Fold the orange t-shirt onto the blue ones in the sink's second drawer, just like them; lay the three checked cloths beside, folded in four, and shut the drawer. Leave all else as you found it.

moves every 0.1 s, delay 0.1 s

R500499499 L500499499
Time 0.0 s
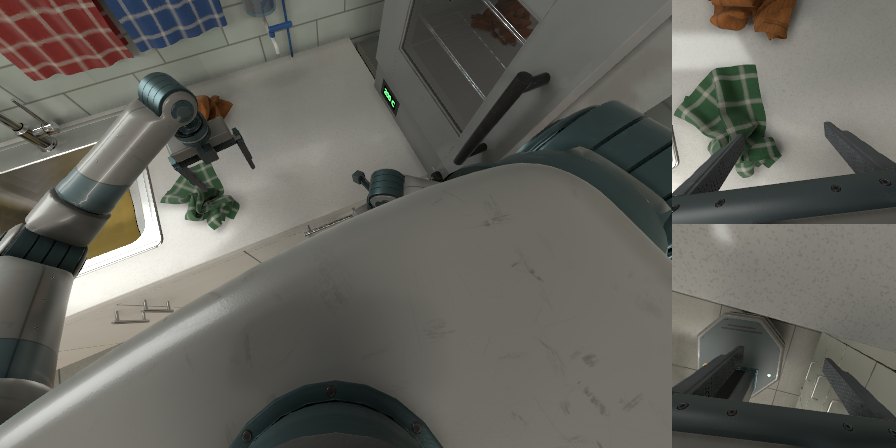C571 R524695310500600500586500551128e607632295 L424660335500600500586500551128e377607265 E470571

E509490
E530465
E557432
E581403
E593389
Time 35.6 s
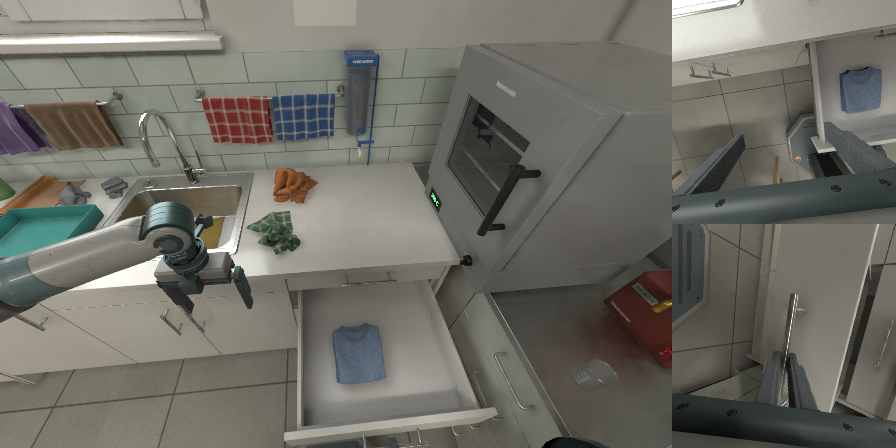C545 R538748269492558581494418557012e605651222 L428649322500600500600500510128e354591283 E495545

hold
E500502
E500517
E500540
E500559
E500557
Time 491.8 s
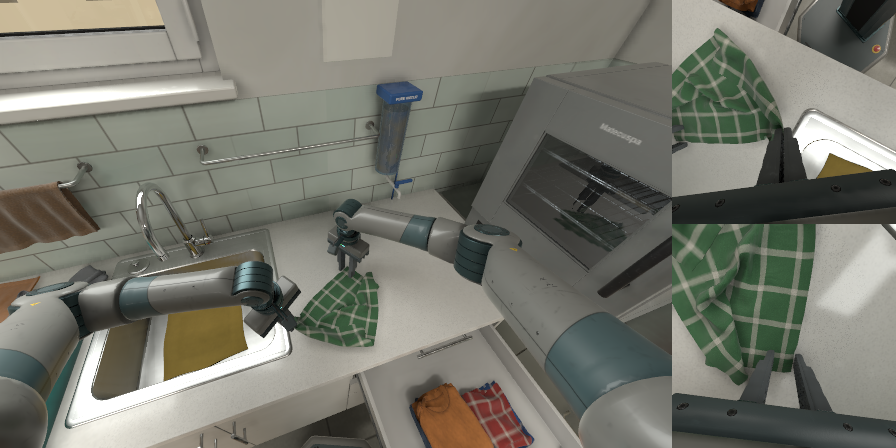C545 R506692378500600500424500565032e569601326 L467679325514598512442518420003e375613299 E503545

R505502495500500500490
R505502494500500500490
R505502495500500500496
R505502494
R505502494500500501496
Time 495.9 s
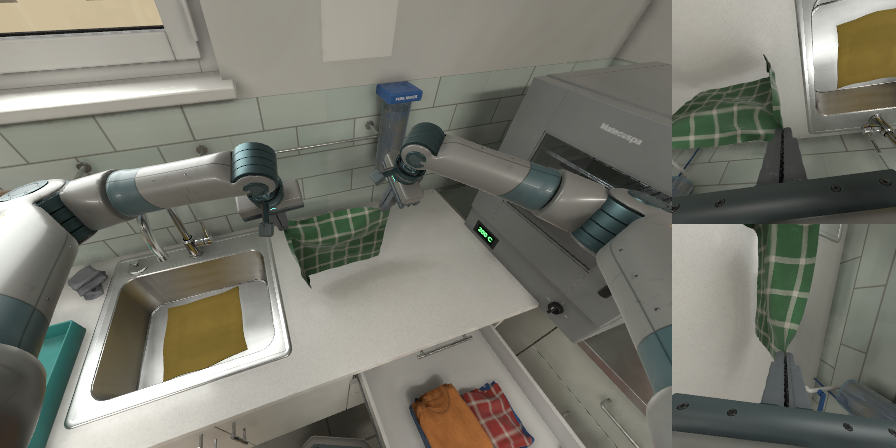C545 R531628391488592538472461587002e610576320 L462625368498591541404510473003e381575323 E503545

L500499500501500500500
hold
hold
hold
hold
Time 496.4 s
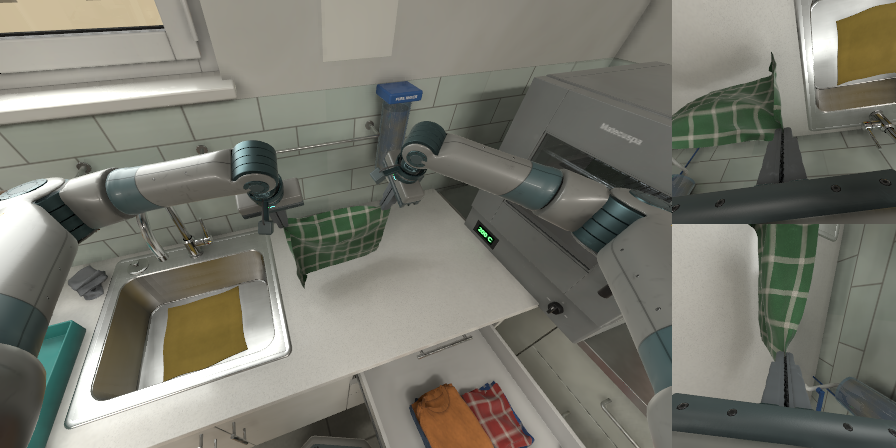C545 R531628391488592538473460588002e611576320 L462624369498591542404510474003e381575323 E503545

hold
hold
hold
hold
hold
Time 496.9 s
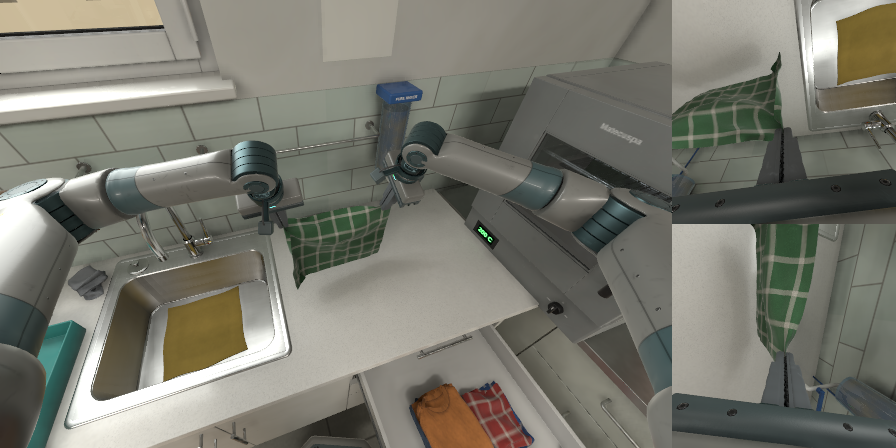C545 R531628391488592538473460588002e611576320 L462625369498591542404510474003e381575323 E503545

hold
hold
hold
hold
hold
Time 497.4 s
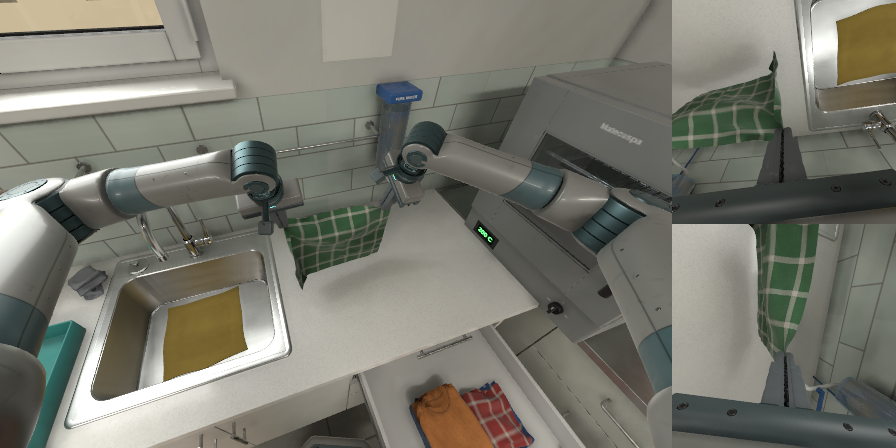C545 R531628391488592538473460588002e611576320 L462625369498591542404510474003e381575323 E503545

hold
hold
hold
hold
hold
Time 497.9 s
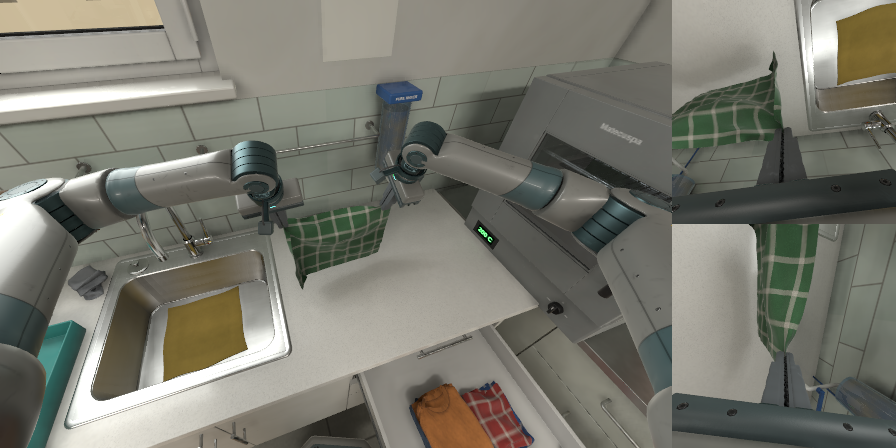C545 R531628391488592538473460588002e611576320 L462625369498591542404510474003e381575323 E503545

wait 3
L500499499
R500499499 L500500500503500501500
R500500500 L499501501507500503500
R499502502501500500500 L498503502513500504500
R499503503 L498504503518501506500
R498504503502500501500 L498505504521500506500
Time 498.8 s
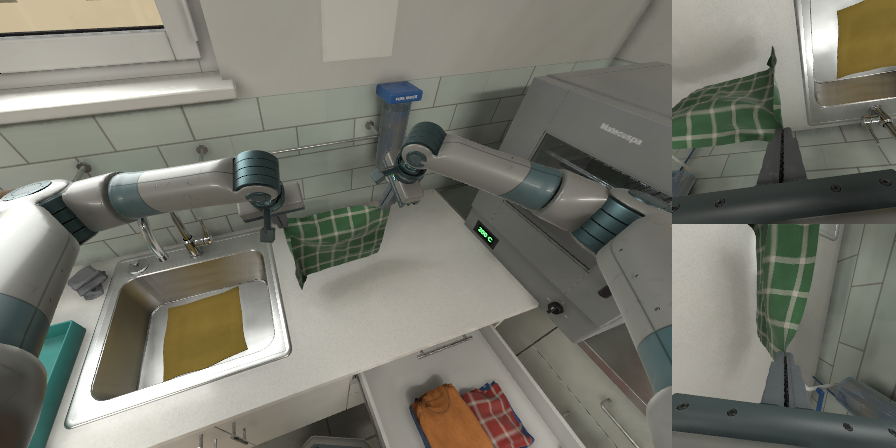C545 R531628391488592538473460587002e611576320 L462625370496588548404509475003e382576323 E503545

R498503504 L498505504522500507500
R498504504502500501500 L498504504522500507500
R499504504 L498503504522500507500
R499504504 L498504504522501507500
R499504504502500500500 L498503503522500507500
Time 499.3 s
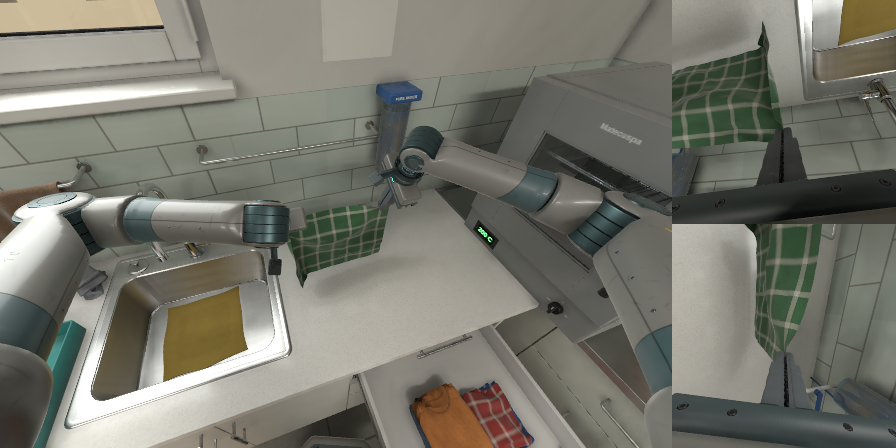C545 R530630393487591540473458587002e610578320 L460627372488570570403507477003e384582323 E503545

R499504504 L498503503523500507500
R498504503 L499503502522500506500
R499503503501500501500 L499502501519501505500
R499502502501500501500 L499501500515500505500
L500500500510500503500
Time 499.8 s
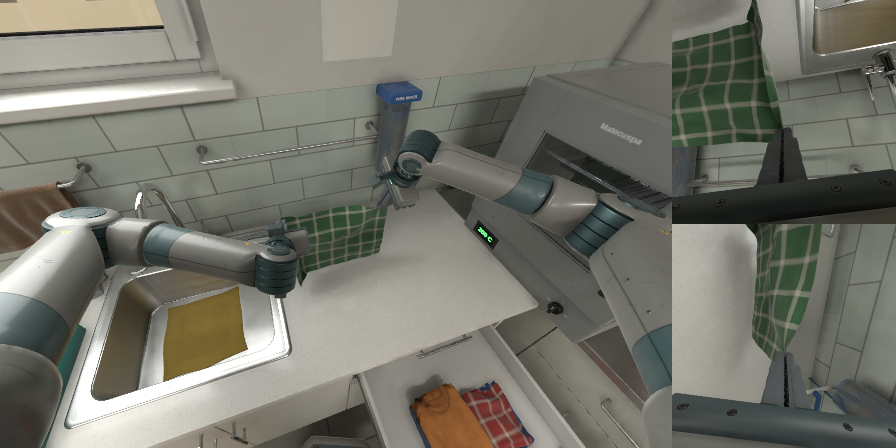C545 R530632396487590541473457586002e609579320 L460629374483544588402505479003e387589322 E503545

hold
L500499499
hold
hold
hold
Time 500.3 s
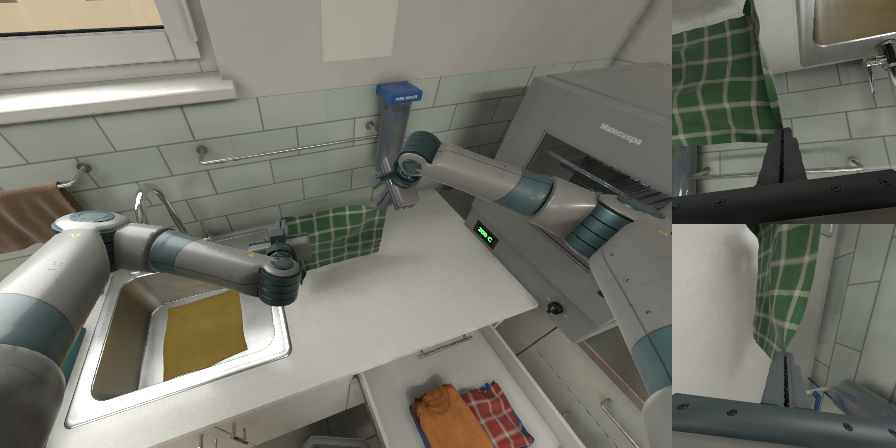C545 R530633396487590542473456586002e609580320 L459629374482537591402504479003e389591322 E503545

hold
hold
hold
L499499499
hold
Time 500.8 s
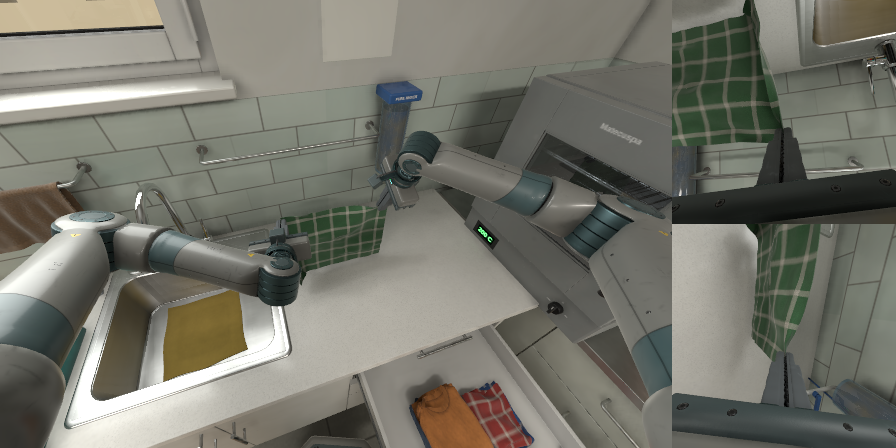C545 R530633396487590542473456586002e609580320 L459629374482537591402504479003e389591322 E503545

hold
hold
hold
hold
hold
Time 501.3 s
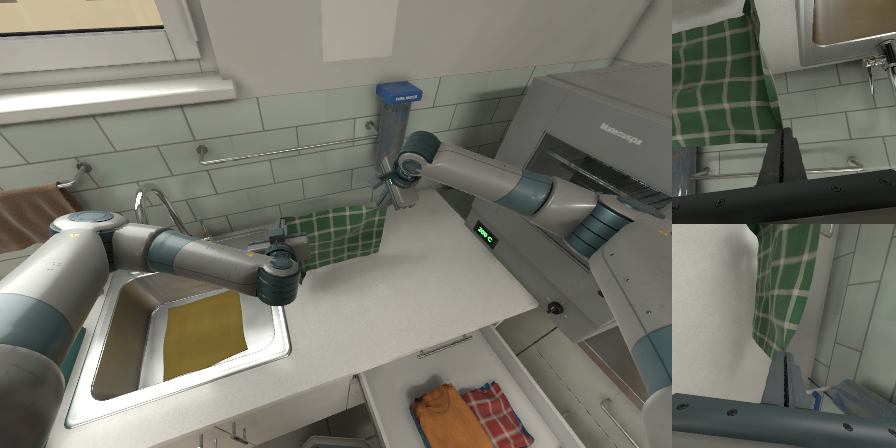C545 R530633396487590542473456586002e609580320 L459629374482537591402504479003e389591322 E503545

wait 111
L501500498500501500500
R501501499501500500500 L502502498500502500500
R503505498 L503505497501504499500
R505510497502500500500 L506510496501506498500
R507513495503500501500 L508514495501508497500
R509515492503500501500 L510516493501509497500
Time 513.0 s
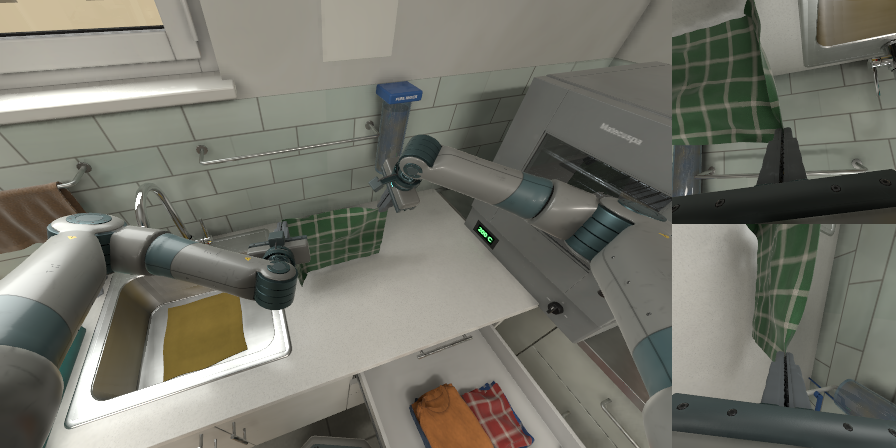C545 R531635396487589543473455585002e610581319 L461632373486537592402505483003e387592321 E503545

R511516490503500501500 L511516491501509497500
R513515487503500501500 L513515487501508497500
R513515485 L514515484501508497500
R514514482503500501500e518507485 L514514481501507497500
R513514480 L513514479501507497500
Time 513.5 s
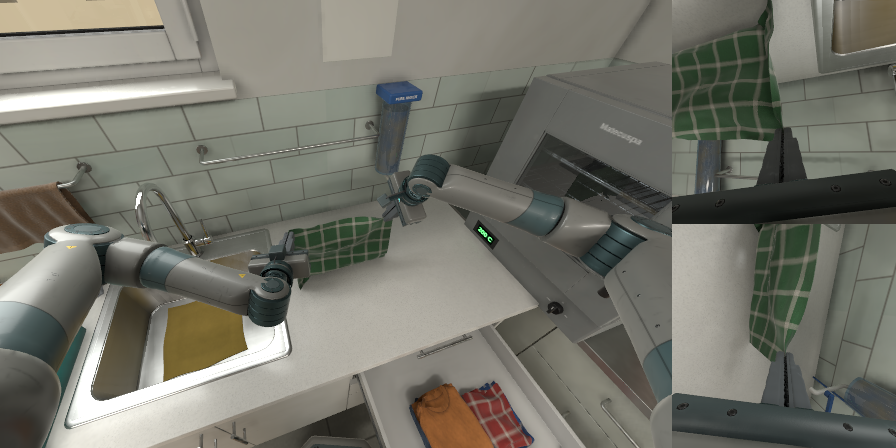C545 R535641392486587546474452583002e616585314 L465638370498536593401509494003e385595318 E503545

R512515477 L512515476500506497500e503511495
R511516475502500501500 L512516474
R510516473 L511517472499504498500
R510518471 L511518471
R510517471501500500500 L510518470499503498500
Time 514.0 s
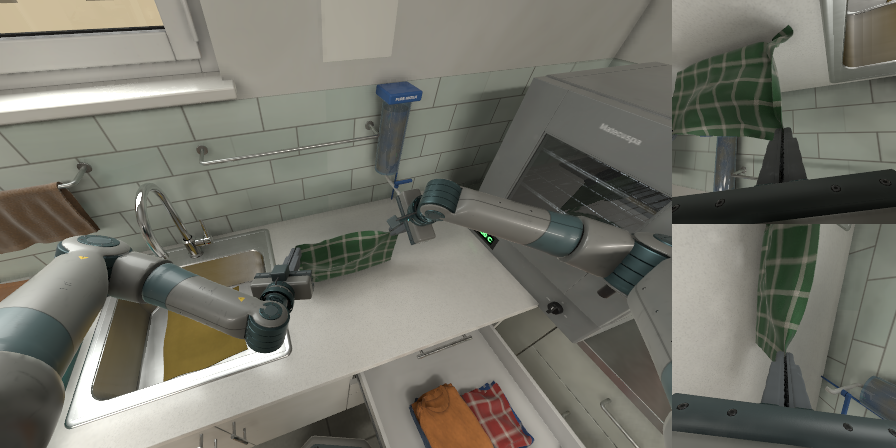C545 R540648383485586549474449582002e623588308 L470645360506536593401513501003e386601316 E503545

R509517470501500500500 L510518469499503498500
R509516470502500500500 L509517468499503498500
R509516469 L509517468499503499500
R510515469502500501500 L509516468499503499500
R509515468 L510515468498502499500e508524488
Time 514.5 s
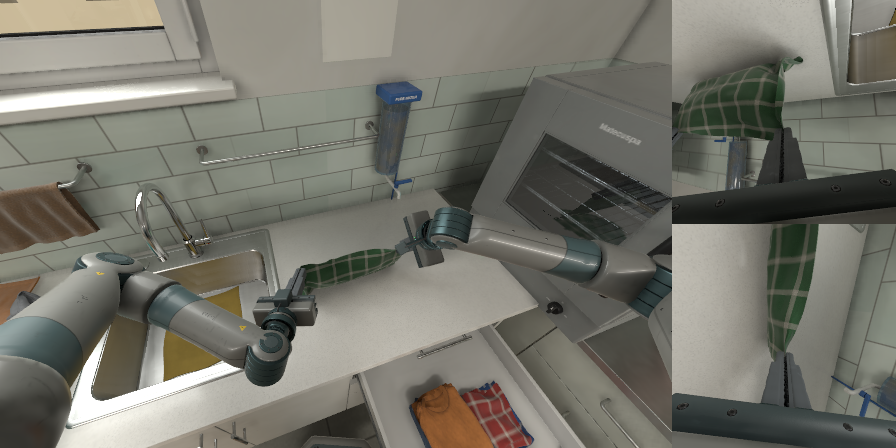C545 R544655372485585550474447581002e629593300 L474652349510537592401515505002e388609313 E503545

R509514468 L510514467498502498500e505529481
R509513468501499500500 L510513467497501498500e503533475
R509512468502499500500 L509513467e501535470
R509512467 L509513467498501499500e501535468
R509512466 L509513466498502499500e501534466
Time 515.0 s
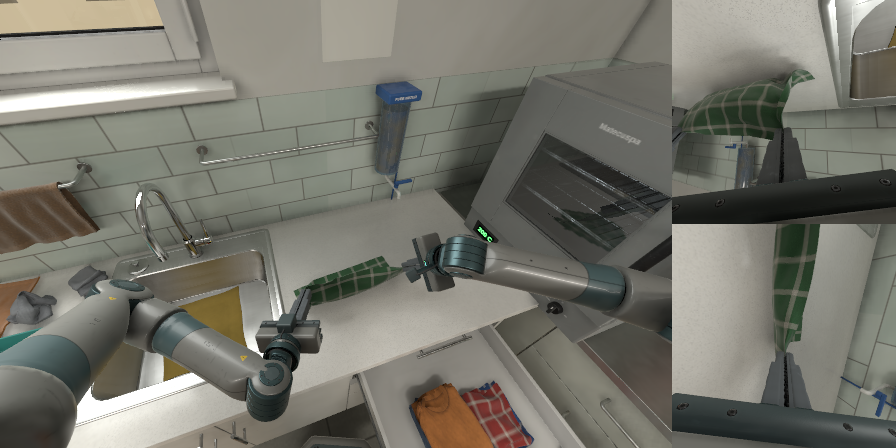C545 R547660361484584552474446580002e635596291 L477657338512540591402517506002e391621306 E503545

R509512468501500501500 L509512467498502498500e500532465
R508510472 L507510472e500526469
R507508478501500500500 L505508478499501499500e500520474
R503504485501500500500 L503505485
hold
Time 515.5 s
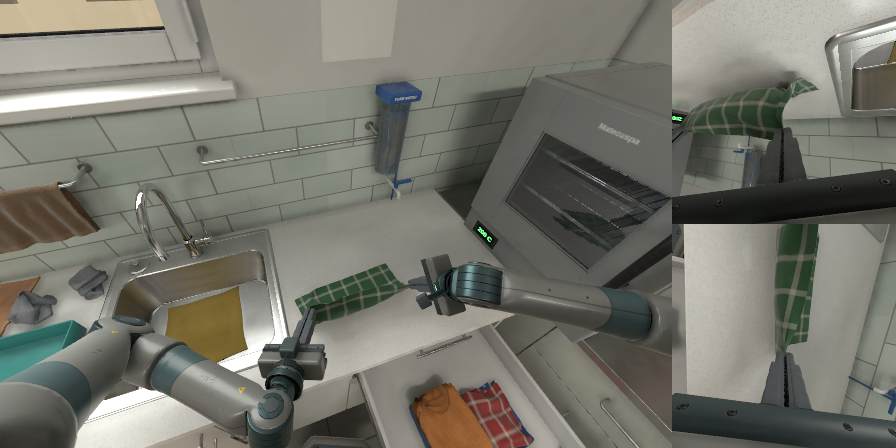C545 R551665349483583553475444579002e641598283 L481662326515542589402519507002e391633293 E503545

hold
hold
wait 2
R500499499
R499500501499500499500 L500500500498499499500
R499501504496500498500 L500501501495498499500
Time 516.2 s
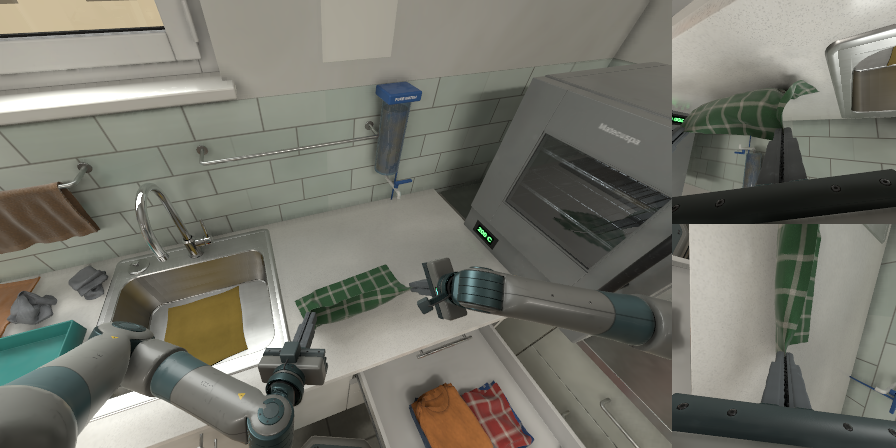C545 R551665348483583553475444579002e641599281 L482663324515542589402519507002e392635291 E503545

R498503509492499497500 L501502504490496498500
R497504514487498496500 L501503506485495497500
R496505518483497494500 L501503508482493496500
R495505519481497494500 L501504508480492496500
R493504519481497494500 L499505509479492496500
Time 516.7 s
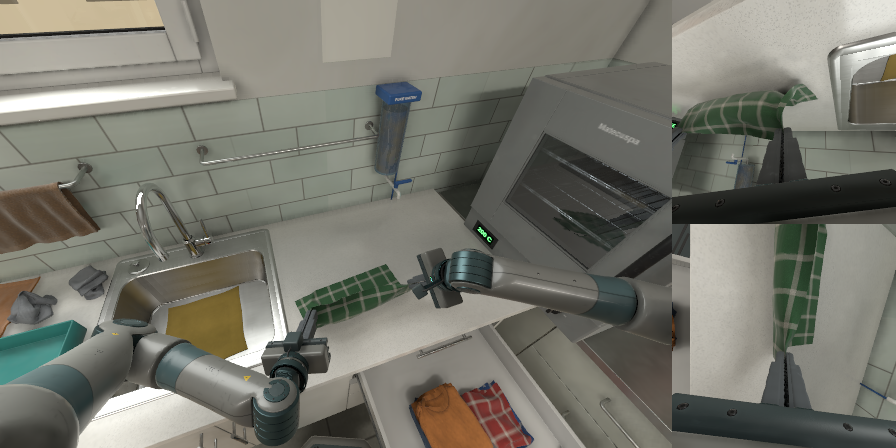C545 R551667351485588545472453583002e637596289 L482664326512552585402521501002e393635293 E503545

R493504519482497494500 L497506511478492497500
R492504519484496494500 L495507513478493497500
R491505519484496494500 L493508515478493497500
R490506519485497494500 L492510516479493497500
R490508518486497494500 L491511516479493497500
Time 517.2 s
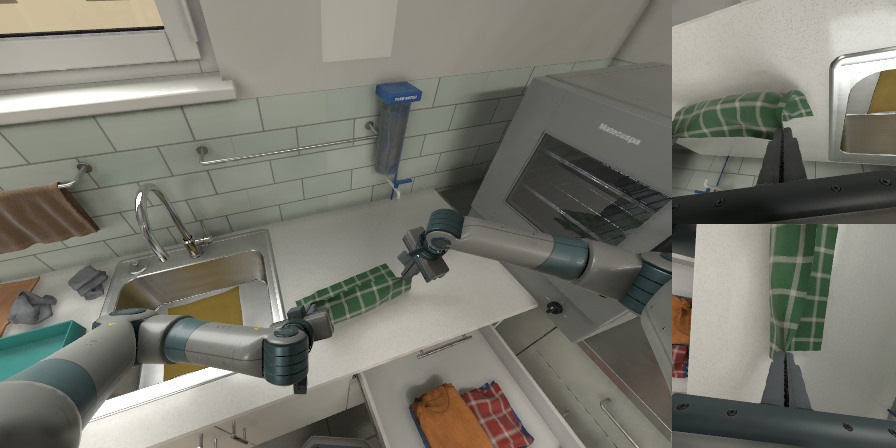C545 R548669360492598519464479591002e626593303 L481667331506576565404523482002e394632297 E503545

R490510517487497494500 L491512516479494497500
R491512516488498494500 L491514516479495497500
R492513515489498495500 L492516516480496497500
R492515515489498495500 L492517517480496497500
R493515514490498495500 L492518517481497496500
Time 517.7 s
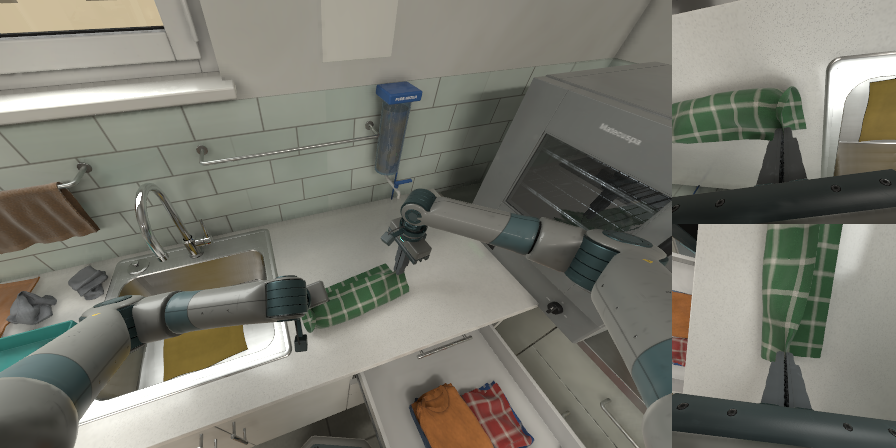C545 R545674367500600500460500592002e611593314 L478672338505591541407519468002e392627301 E503545

R493516514491499496500 L492519516481497496500
R494517513492499496500 L493520515482498496500
R494519513493500497500 L493520514483498496500
R494520512494500497500 L494521513484499496500
R495521511494500497500 L494521512485499496500
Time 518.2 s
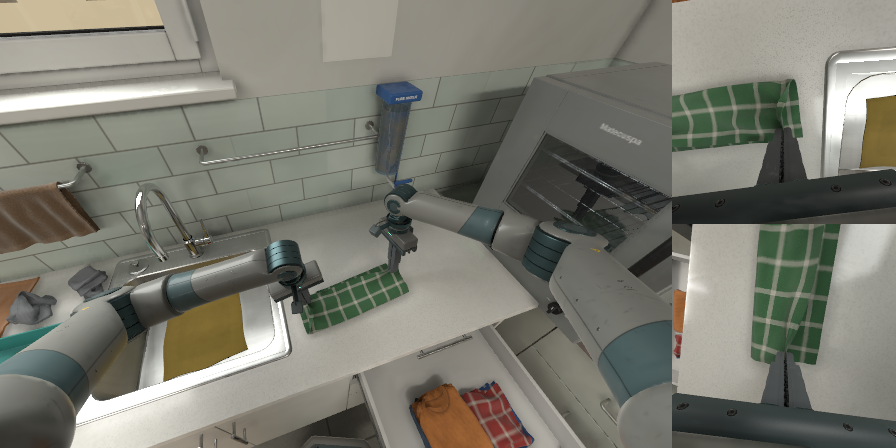C545 R542681373505599487459514590002e597595321 L475681345508598517409514461002e390623303 E503545

R495519510495500497500 L495520511487500497500
R496516508496500497500 L496517509489500497500
R497511505 L497512506492500498500
R499505502499500499500
hold
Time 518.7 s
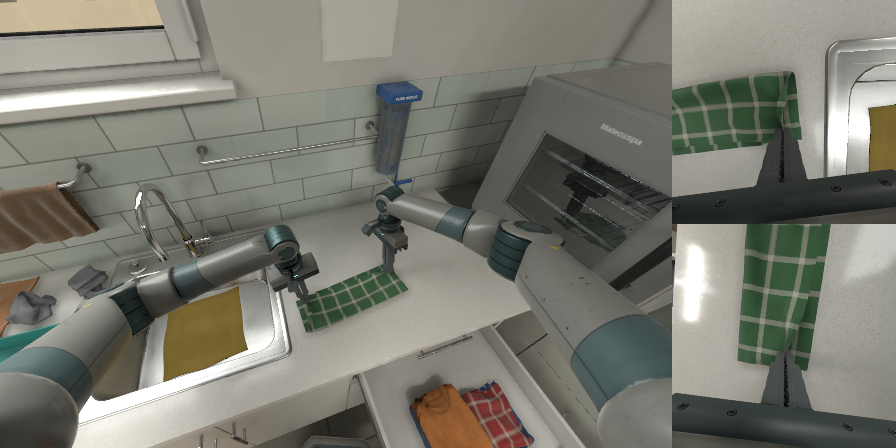C545 R540688377509598480460522589002e584598324 L473688349513599499410511458002e392622304 E503545

hold
hold
hold
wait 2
R500499499
R500500499 L500499499
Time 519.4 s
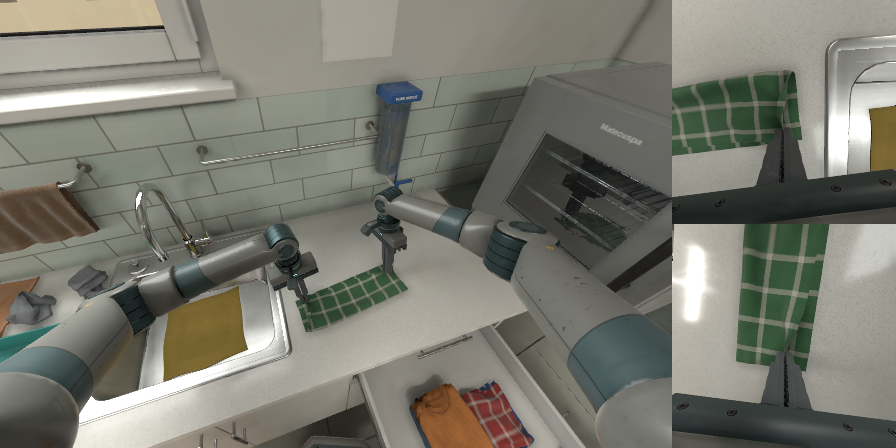C545 R540689377509598480460522589002e582598324 L473689350513599497410511458002e392622305 E503545

hold
hold
R500499499
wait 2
R500499500500500500510 L499499499500500500510
R499499502500500500512 L497500498500500501512
R498499505501499500500 L495500498
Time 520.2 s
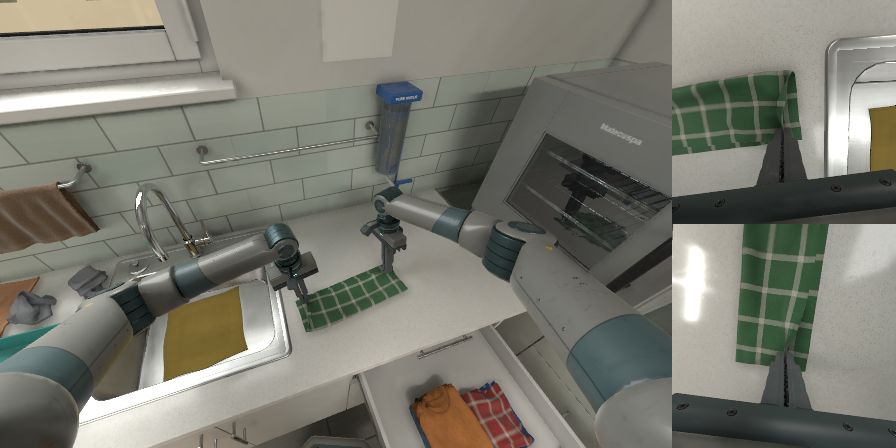C545 R540689378509598480460522589002e582598324 L472689350513599497410511458002e392622305 E503545

R496500507501499501510 L493501497500500500510
R495500508502499501500 L492501497
R495501508502500501503 L491501496500500500503
R496500509503500501500 L490500495
R496499510505500502500 L490499495
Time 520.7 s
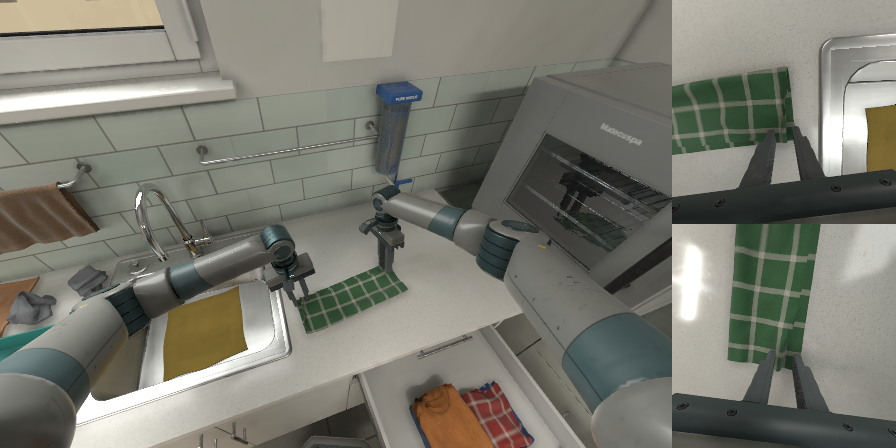C545 R539690381509598481459520589027e579598325 L470690349513599497410511458027e390622303 E503545

R495497511507500503500 L489497494
R495494511508500504500e508496500 L489494494
R497488508508500504500e513493501 L491487494
R498480505507500503503 L495479495500500500503
R499475502506500503500 L497473496
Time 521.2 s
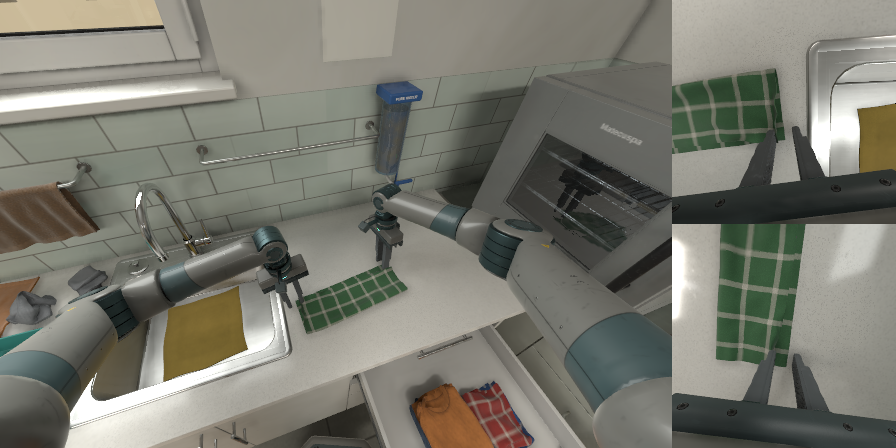C545 R537688385505599489458512590027e581597325 L465689347513599497410510458027e386621301 E503545

R500473500506502503500 L498471496501499500500
R502478497504508502500 L496474497502498500500
R503484494503515501500 L494478498503497500500
R504490492501521501500 L492482498504497501500
R505493491501524501503 L490485499504496501503
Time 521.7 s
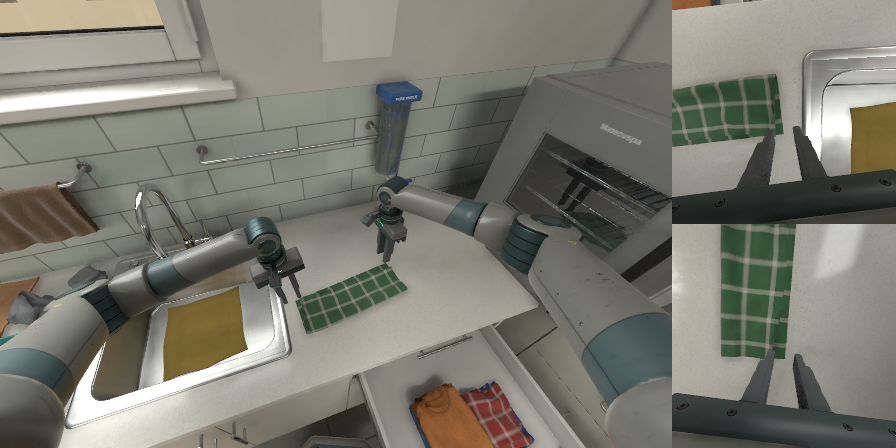C545 R536680385502600497464504593030e590593324 L464679346513599499411511457030e383618302 E503545

R506495491501524501500 L490486499504496501500
R506496491501524500500 L489487499505495501500
R506496490501525500500 L489487499505495501500
R506495490500525500500 L489487499505495501500
R506495490500525501500e510501495 L489486499505496501500
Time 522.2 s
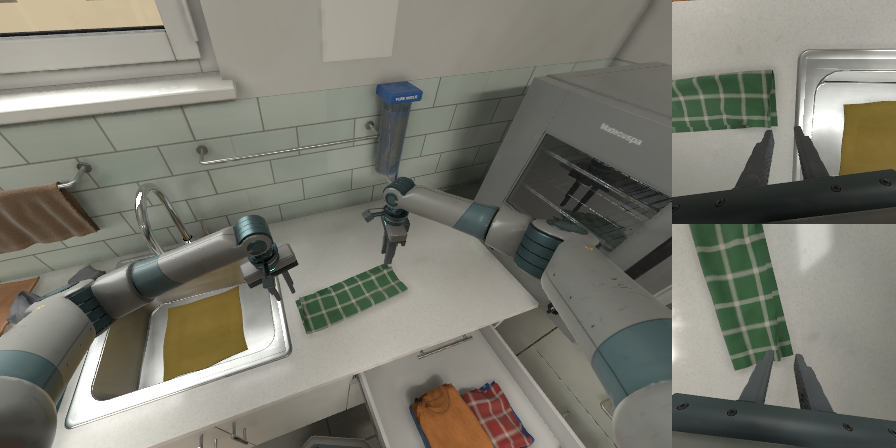C545 R538678382500600498496502600033e595595322 L460673346511599506413513452033e378615300 E503545

R506496491501525501503 L490486499504496501503
R506497491501524501500 L489487498504496500500
R506498491500524500500 L489487497504495500500
R505499491500525500500 L487487495505495500500
R504501491499525500500 L486486494505495500500
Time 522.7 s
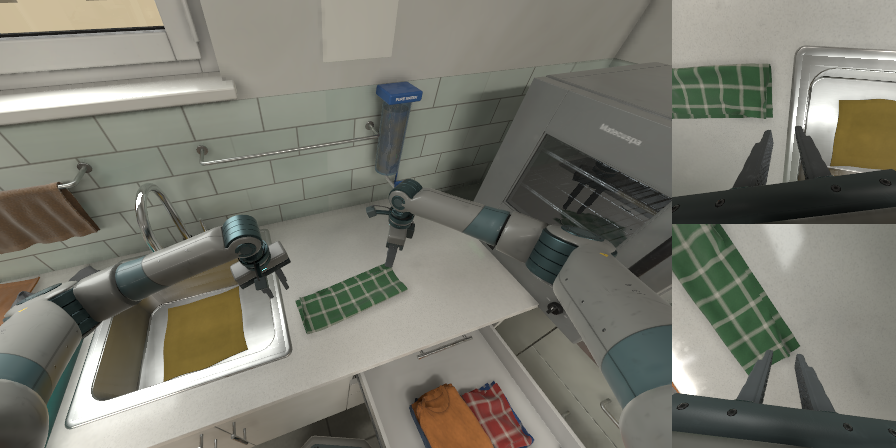C545 R541677379499600499530501595036e601596319 L455669346510599513416515448036e374613298 E503545

R504503491499525500500 L486485493504495500500
R504504492499524500500 L485485492504494499503
R504505492499524500500 L486485491504494499500
R504504492499525500500 L486486491504494499500
R504504492499525500500 L486485491504495499500
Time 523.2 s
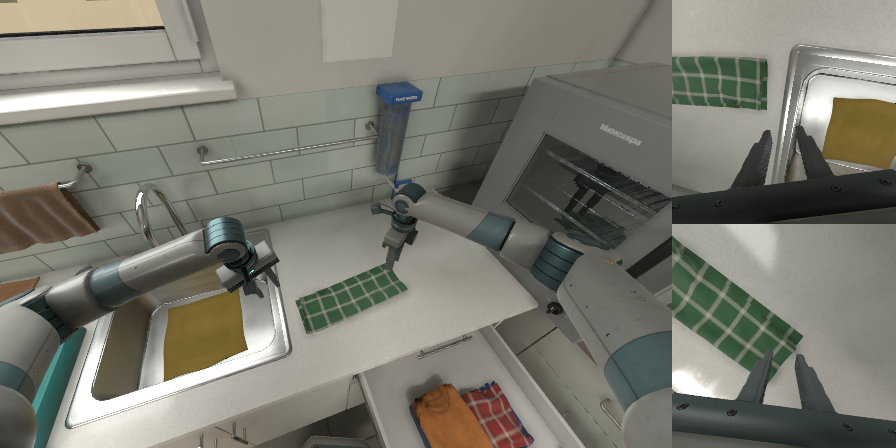C545 R542678377498600498557502582036e603598317 L450664344510598519420519443039e368611294 E503545

R504505492499525500500e503505496 L485485492504495500500
R504505492500524501500 L485485492504495500500
R504504492500524501500 L486486492503494500500
R504503493500521500500 L488488492503495499500
R503502494499517500500 L491490493502496499500
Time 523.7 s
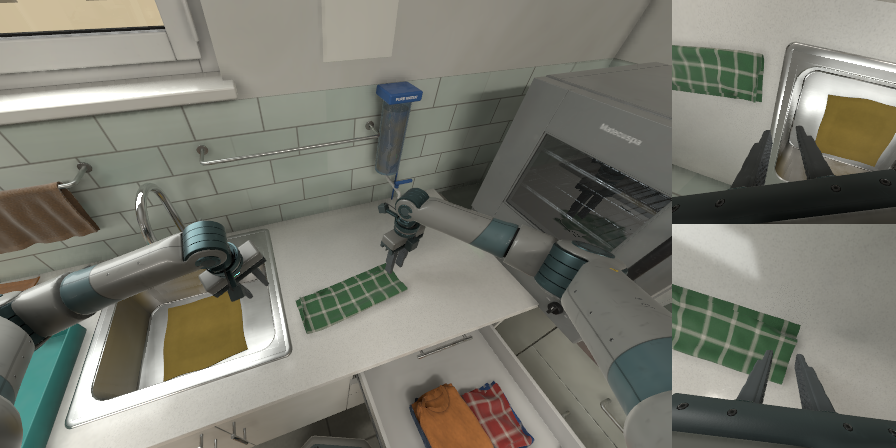C545 R544680374497600498583503556036e605601314 L444658341509596526425523438039e362607289 E503545

R502502496
L497496497501499500500
R501500499500502500500 L499498499
hold
hold
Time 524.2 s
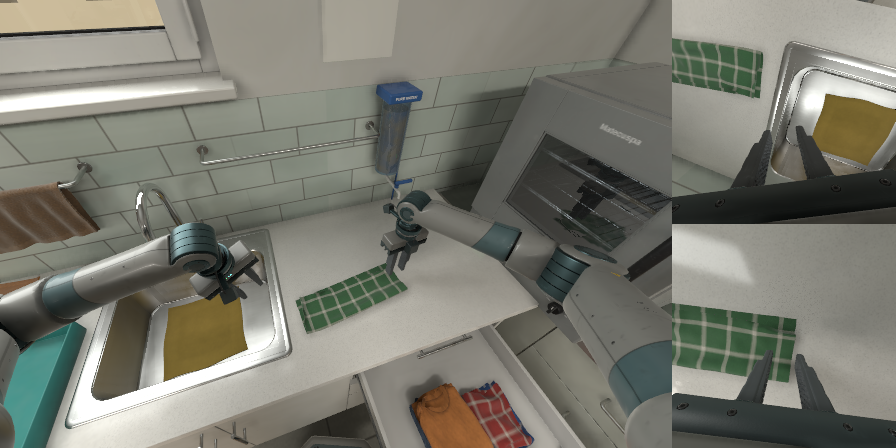C545 R545681373497600498590504542036e606602313 L441655339509596528427525436039e359606287 E503545

hold
R500499498
hold
R499501499500500500495
R498505500
R495511501501500499488
R492516502502500498500
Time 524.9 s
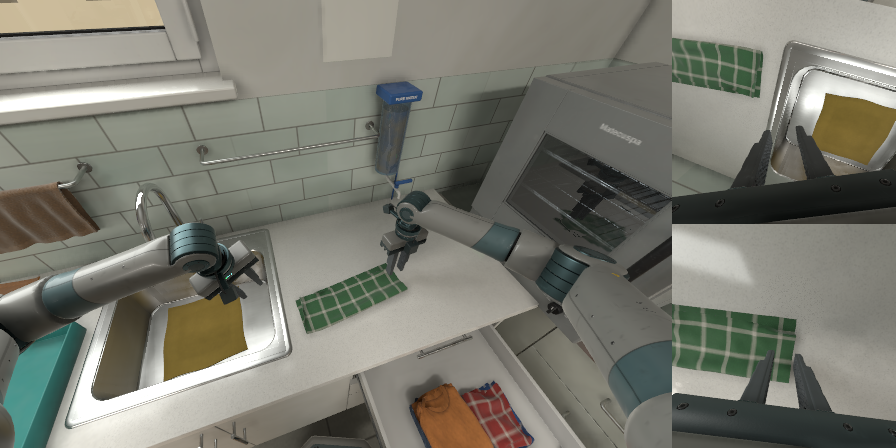C545 R544682373497600498591504542031e605603313 L441655339508596528427525436039e359606287 E503545

R490518503502500497497
R490517506
R491513508
R494509509
R495505510
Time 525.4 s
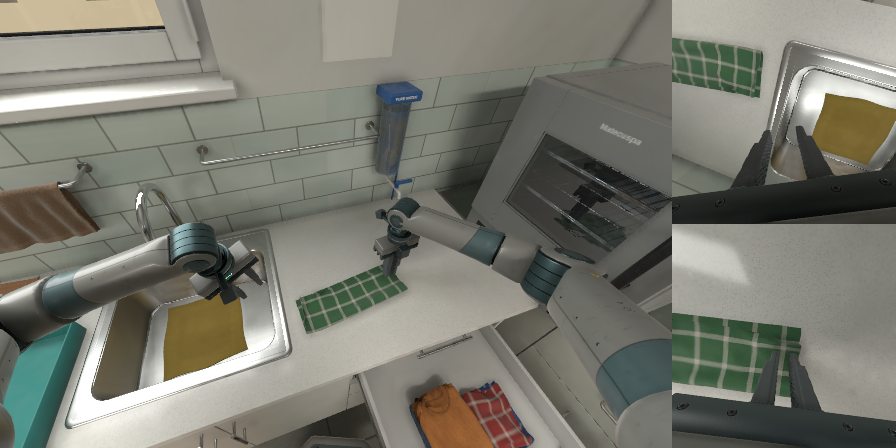C545 R541688375500600499591501542016e600605315 L441655339508596528427525436039e359606287 E503545

R495503511
R494501512
R494500513
R495500512
R495501511
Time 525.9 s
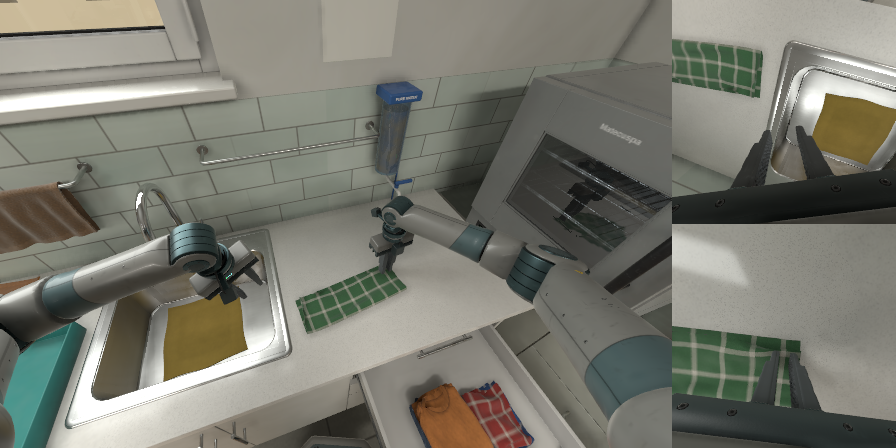C545 R538690380500600499591501542016e594606317 L441655339508596528427525436039e359606287 E503545

R496502508
R498502505
R499501503
hold
hold
